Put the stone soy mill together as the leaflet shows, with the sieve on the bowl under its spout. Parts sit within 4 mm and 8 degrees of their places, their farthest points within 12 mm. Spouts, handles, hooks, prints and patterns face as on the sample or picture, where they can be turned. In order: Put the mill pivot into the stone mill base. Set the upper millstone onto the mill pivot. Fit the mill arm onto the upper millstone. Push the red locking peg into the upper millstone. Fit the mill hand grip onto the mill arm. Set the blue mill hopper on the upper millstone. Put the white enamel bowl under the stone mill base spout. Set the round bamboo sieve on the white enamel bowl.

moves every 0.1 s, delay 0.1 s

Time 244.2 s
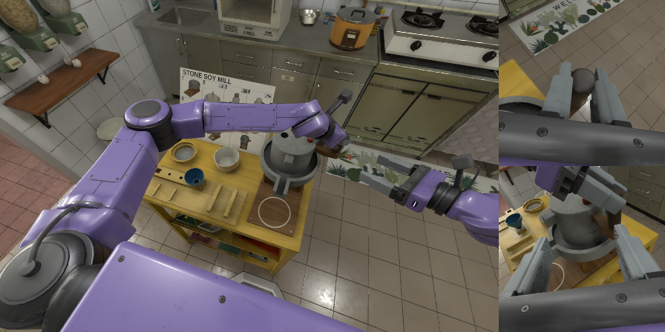C555 R577605323440531574578500563070e631573203 L573613355575561527534500406024e450577331 E518556

L502516499499525502500
L501516500499512502500
L501516502499496502500
L500516503499483503500
L500516504498476503500
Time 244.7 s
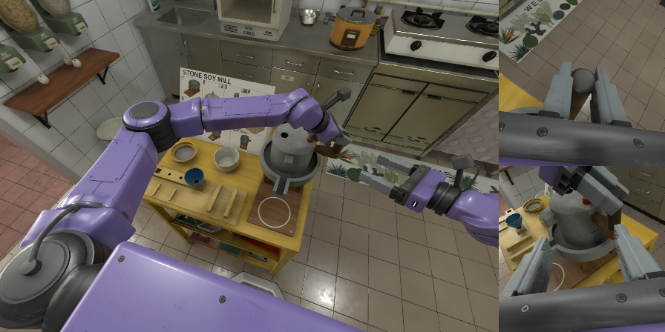C555 R577605323440531574578500563070e631573203 L573614354578561515519501402024e448577331 E518556

L500516505498473503500
L499515505497472502500e512501499
L498515505497471501500e516503498
Re500502500 L498515505497472501500e518502498
L498514505497478501500
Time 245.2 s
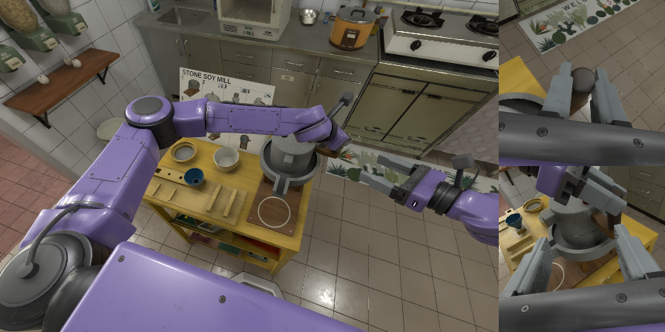C555 R576605323440531574578500563070e631573203 L573614355568561541550502414024e452575331 E518556

hold
L499514503
hold
hold
L499514503496498501500
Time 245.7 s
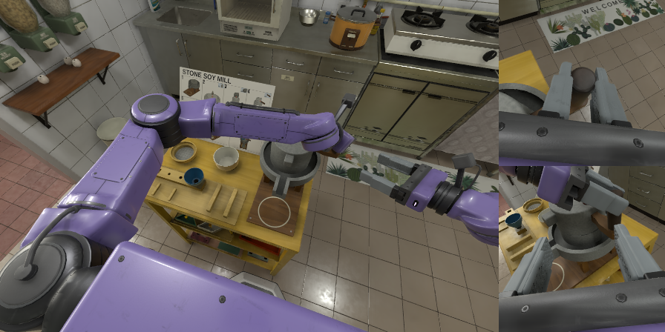C555 R576604323440531574578500563070e631573203 L573613355564561548559502419024e454574331 E518556

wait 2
L498507500497499500500
L498501499498499499500
L498500498
hold
L498500498
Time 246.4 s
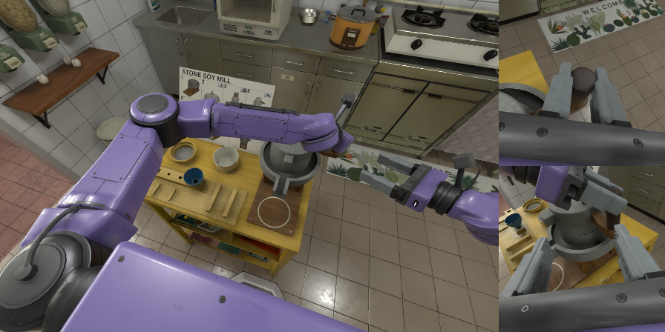C555 R576604323440531574578500563070e630573202 L572613354564560548559501420024e453573330 E518556

L498500498499499500520
hold
hold
hold
hold
